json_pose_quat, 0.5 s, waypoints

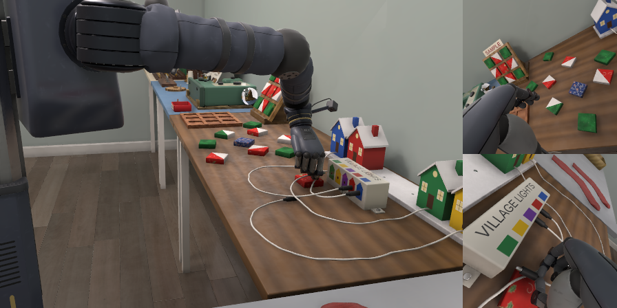R 594 -151 24, 3 6 -100, -32 -94 -7, 0, tips 17 37 106, 19 52 108, 6 45 63, -10 43 56, -22 41 51. L 506 343 256, 0 0 -100, -100 0 0, 96, tips 15 12 123, 21 -106 124, 4 -106 125, -13 -107 122, -28 -104 102. Camera -150 -888 412, 53 79 -30, 83 -55 2
{"right": {"position": [0.594, -0.151, 0.024], "rotation": [0.032, -0.986, 0.165, -0.012], "gripper": 0.000, "thumb": [0.017, 0.037, 0.106], "index": [0.019, 0.052, 0.108], "middle": [0.006, 0.045, 0.063], "ring": [-0.010, 0.043, 0.056], "little": [-0.022, 0.041, 0.051]}, "left": {"position": [0.506, 0.343, 0.256], "rotation": [0.000, 0.707, -0.707, 0.000], "gripper": 0.096, "thumb": [0.015, 0.012, 0.123], "index": [0.021, -0.106, 0.124], "middle": [0.004, -0.106, 0.125], "ring": [-0.013, -0.107, 0.122], "little": [-0.028, -0.104, 0.102]}}

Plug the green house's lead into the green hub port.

{"right": {"position": [0.597, -0.155, 0.024], "rotation": [0.033, -0.986, 0.165, -0.017], "thumb": [0.020, 0.058, 0.092], "index": [0.023, 0.033, 0.093], "ring": [-0.011, 0.044, 0.055], "little": [-0.021, 0.041, 0.052]}}
